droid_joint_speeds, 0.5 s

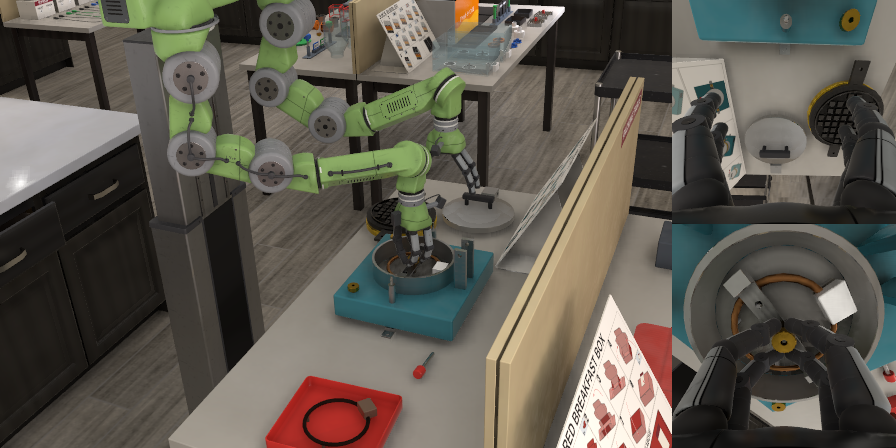R joints -32 -9 65 36 143 113 -151, 457 38 112, 0 1 -100, 83 -56 0, 3, tips 18 -10 147, 18 9 147, -18 8 147, -18 -8 147. L joints 10 -19 63 70 116 152 106, 457 268 201, 0 0 -100, -100 0 0, 126, tips 18 74 146, 18 -74 147, -18 -74 146, -18 74 146. Torso joints 848. Base. Camera 1077 -1464 1092, -42 77 -48, 89 44 -7

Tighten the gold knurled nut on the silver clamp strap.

[0.00, 0.06, -0.21, 0.24, -0.07, 0.12, 1.69, 1.00, 0.001, 0.069, -0.045, 0.000, -0.092, -0.071, 0.000, -0.081, -0.070, 0.000, 0.083, -0.070, 0.00, 0.00, 0.00, 0.00, 0.00, 0.00, 0.00, 0.00, 0.000, 0.000, 0.000, 0.000, 0.000, 0.000, 0.000, 0.000, 0.000, 0.000, 0.000, 0.000, 0.000, 0.000, 0.000, 0.000]
